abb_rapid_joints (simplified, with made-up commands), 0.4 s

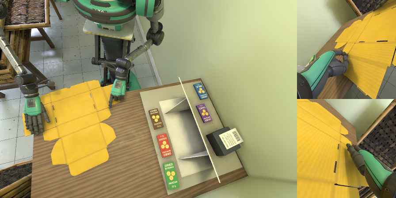R joints 65 60 -99 91 17 -19 69, 538 -266 812, 19 5 -98, 94 27 20, 28, tips 55 104 75, 27 143 97, 3 151 105, -18 145 97, -39 120 89. L joints -15 14 -25 124 -16 -57 28, 386 93 839, 20 -2 -98, -97 10 -20, 0, tips 33 -78 94, 29 -109 122, 5 -40 64, -10 -37 59, -22 -37 54. Torso joints 329. Base. Camera 711 230 1606, -42 7 -91, -9 99 12
T_ROB_R: MoveAbsJ [64.9,59.9,-99.5,90.7,17.3,-18.9,68.7], v10, fine, tool0;
T_ROB_R: g_MoveTo 28.2;
T_ROB_R: Set_thumb [55.4,103.9,74.6];
T_ROB_R: Set_index [26.8,143.3,96.7];
T_ROB_R: Set_middle [2.9,151.0,104.8];
T_ROB_R: Set_ring [-17.7,144.9,97.3];
T_ROB_R: Set_little [-39.3,120.3,88.5];
T_ROB_L: MoveAbsJ [-15.3,14.4,-25.3,124.2,-16.2,-57.3,28.0], v10, fine, tool0;
T_ROB_L: g_MoveTo 0.0;
T_ROB_L: Set_thumb [33.2,-78.2,94.1];
T_ROB_L: Set_index [29.2,-109.1,122.0];
T_ROB_L: Set_middle [5.4,-40.2,64.2];
T_ROB_L: Set_ring [-10.2,-37.5,59.0];
T_ROB_L: Set_little [-22.3,-37.4,54.4];
Set_torso [329.1];
Set_base [0.0,0.0,0.0];

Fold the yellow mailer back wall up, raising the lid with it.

T_ROB_R: MoveAbsJ [46.7,63.0,-85.0,106.1,-11.0,-29.9,86.9], v200, fine, tool0;
T_ROB_R: g_MoveTo 28.7;
T_ROB_R: Set_thumb [55.2,104.0,74.6];
T_ROB_R: Set_index [27.2,143.8,96.6];
T_ROB_R: Set_middle [4.4,153.0,102.7];
T_ROB_R: Set_ring [-18.0,144.2,97.4];
T_ROB_R: Set_little [-39.8,122.2,85.9];
T_ROB_L: MoveAbsJ [-11.5,29.5,-21.0,120.2,5.3,-37.8,20.8], v200, fine, tool0;
T_ROB_L: Set_thumb [33.1,-78.2,94.0];
T_ROB_L: Set_index [29.4,-108.5,121.4];
T_ROB_L: Set_middle [5.4,-39.5,64.6];
T_ROB_L: Set_ring [-10.2,-37.5,58.9];
T_ROB_L: Set_little [-22.2,-37.4,54.3];
Set_base [0.1,0.0,0.0];
